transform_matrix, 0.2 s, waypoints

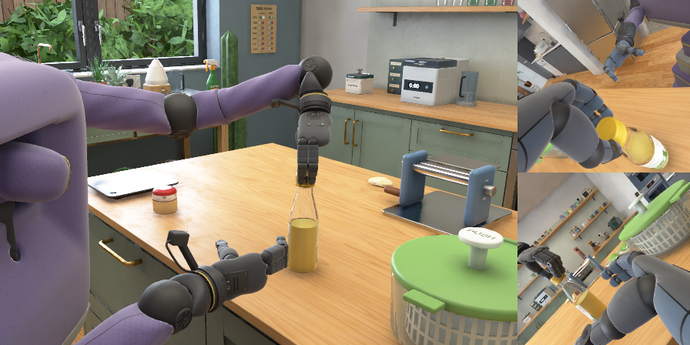R 446 195 123, -4 100 -4, 100 4 0, 82, tips 17 -8 105, 26 89 107, 7 89 107. L 531 374 196, 0 -1 -100, -7 100 -1, 28, tips 16 -16 106, 26 -60 107, 7 -60 107. Camera 530 -578 480, -9 95 -29, 100 9 1
right matrix: -0.003 0.999 -0.036 0.446 0.043 0.036 0.998 0.195 0.999 0.002 -0.043 0.123; gripper: 0.082; thumb: 0.017 -0.008 0.105; index: 0.026 0.089 0.107; middle: 0.007 0.089 0.107
left matrix: -0.997 -0.071 -0.002 0.531 -0.071 0.997 -0.007 0.374 0.002 -0.007 -1.000 0.196; gripper: 0.028; thumb: 0.016 -0.016 0.106; index: 0.026 -0.060 0.107; middle: 0.007 -0.060 0.107

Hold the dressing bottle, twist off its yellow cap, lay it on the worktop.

right matrix: -0.003 0.999 -0.037 0.446 0.044 0.037 0.998 0.195 0.999 0.002 -0.044 0.123
left matrix: -0.997 -0.071 0.006 0.530 -0.071 0.997 -0.016 0.373 -0.005 -0.016 -1.000 0.203; gripper: 0.014; thumb: 0.020 -0.044 0.097; index: 0.026 -0.039 0.098; middle: 0.007 -0.046 0.102
